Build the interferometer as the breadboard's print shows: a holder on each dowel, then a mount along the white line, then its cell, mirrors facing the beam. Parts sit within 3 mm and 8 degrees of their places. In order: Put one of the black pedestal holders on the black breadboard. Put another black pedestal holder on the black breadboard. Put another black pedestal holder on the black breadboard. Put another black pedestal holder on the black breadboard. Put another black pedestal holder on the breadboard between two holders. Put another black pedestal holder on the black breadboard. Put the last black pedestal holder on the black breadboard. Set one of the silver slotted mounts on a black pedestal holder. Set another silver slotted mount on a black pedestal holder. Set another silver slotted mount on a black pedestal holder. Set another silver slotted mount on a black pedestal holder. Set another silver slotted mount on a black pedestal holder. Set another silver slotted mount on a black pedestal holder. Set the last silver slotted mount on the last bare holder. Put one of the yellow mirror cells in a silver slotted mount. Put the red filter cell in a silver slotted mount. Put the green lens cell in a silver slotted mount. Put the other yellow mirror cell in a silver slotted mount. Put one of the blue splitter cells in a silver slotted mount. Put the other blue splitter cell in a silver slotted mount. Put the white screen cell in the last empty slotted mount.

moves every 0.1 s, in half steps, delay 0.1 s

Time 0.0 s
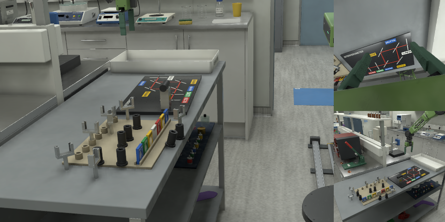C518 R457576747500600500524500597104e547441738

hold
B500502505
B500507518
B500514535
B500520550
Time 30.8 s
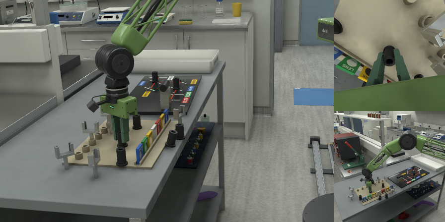C518 R460631575500600500428500569023e537493617

R501458504
R502438512
R503430522
R505428546
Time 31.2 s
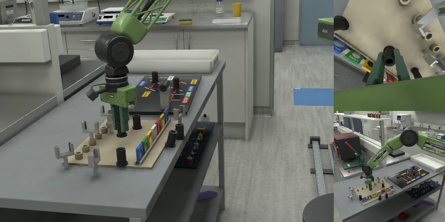C518 R460621577500600500428500569023e539486619

R509436572
R510460592
R511482601
R512496605
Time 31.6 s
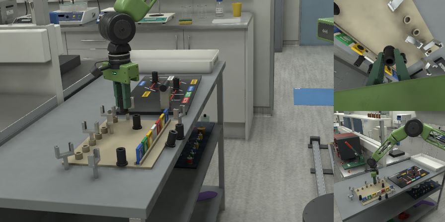C518 R462610594500600500428500569023e541471628

R510498608500498500500
R512500607
R512500605
R512500605
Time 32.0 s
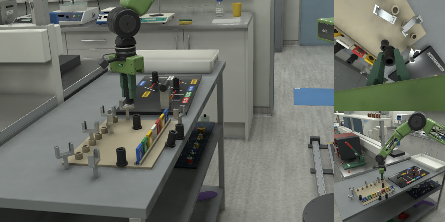C518 R465610614499600499427500569023e539462642

R512500607
R512500607
R512498605502498498500
R510500606
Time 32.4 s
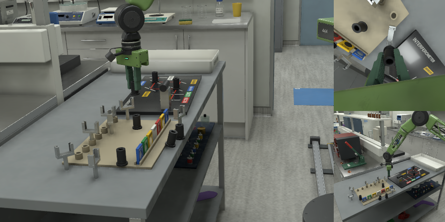C518 R468610640500600500427500569023e538457657

R510500608
R512500607500500500500
R512498605
R512500605500498500500
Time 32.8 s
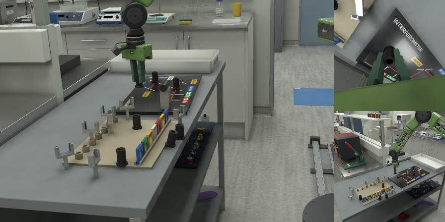C518 R470610664500600500427500568023e537453672

R512500607
R512500607
R512500607
R510500606
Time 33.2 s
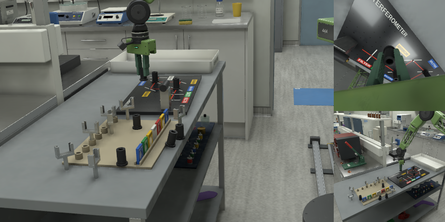C518 R473610687500600499426500567023e536450688

R510502606502498500500
R511512601
R512526591
R508542568
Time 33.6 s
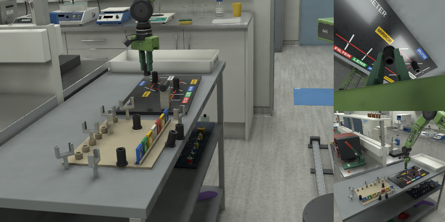C518 R476612710500600500425500567023e537450704

R505550544
R501546522
R500534510
R500518502
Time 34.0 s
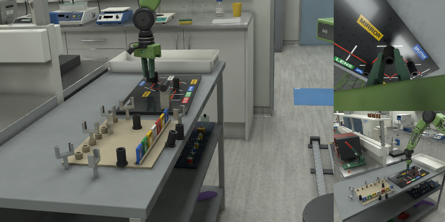C518 R477622718500600500425500567023e533457712

hold
hold
hold
R500510500
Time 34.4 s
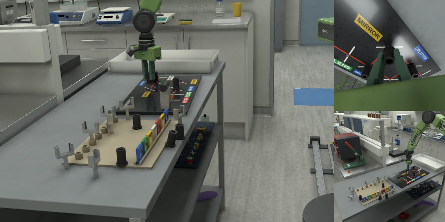C518 R477623719500600500425500567023e532459712

R500520498
R500522498
R500518500
R500514502
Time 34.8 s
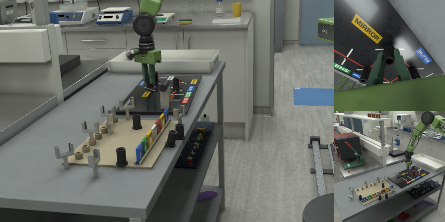C518 R477627718500600500425500567023e531461712

R500512500
R500508500
hold
hold
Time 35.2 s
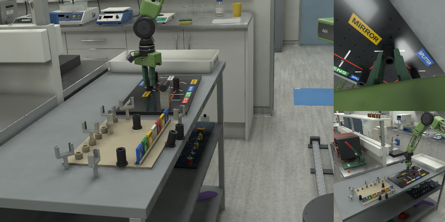C518 R477629718500600500425500567023e530463713

R500500500500500500515
hold
hold
hold
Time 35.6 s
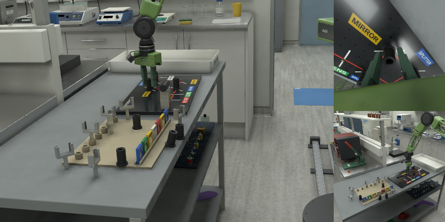C518 R477629718500600500425500567039e530463713

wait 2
R500478500
R500456500
R502448500
R502456500
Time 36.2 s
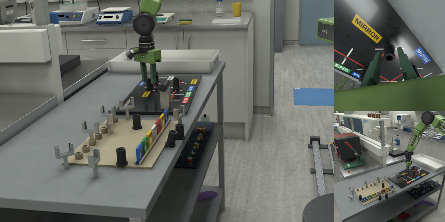C518 R477624718500600500425500567039e532459712

R500474500
R500490500
hold
hold
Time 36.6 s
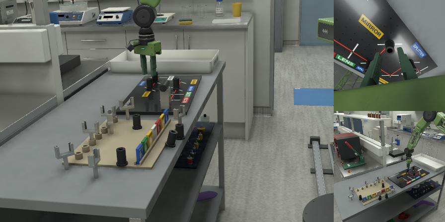C518 R477618718500600500425500567039e534455712

B500500501
B500500511
B500500526
B500500536
